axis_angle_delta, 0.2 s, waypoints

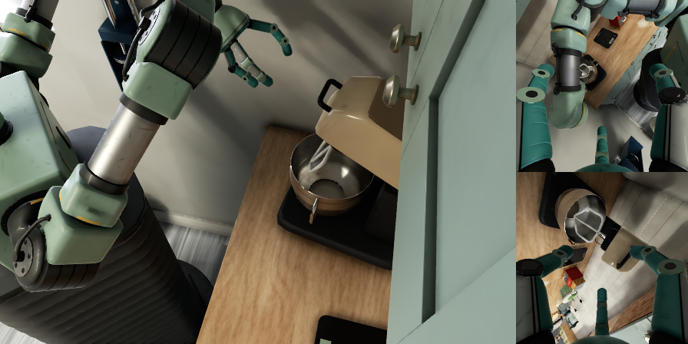R 522 -42 417, 43 -64 -64, 37 -53 77, 93, tips 0 -56 147, 47 27 147, -47 27 147. L 302 88 637, 22 -65 -73, -95 -30 -2, 142, tips 0 82 147, 71 -41 147, -71 -41 147. Camera 202 -584 971, 26 50 -82, 86 -50 -3

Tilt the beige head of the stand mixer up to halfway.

right position: 0.0 0.0 0.0; rotation: 0.81 0.23 -0.54 0.1; gripper: 11.8; thumb: 0.0 -1.2 0.0; index: 1.1 0.7 0.0; middle: -1.1 0.6 0.0
left position: -0.1 -0.1 0.0; rotation: 0.72 -0.69 0.05 0.1
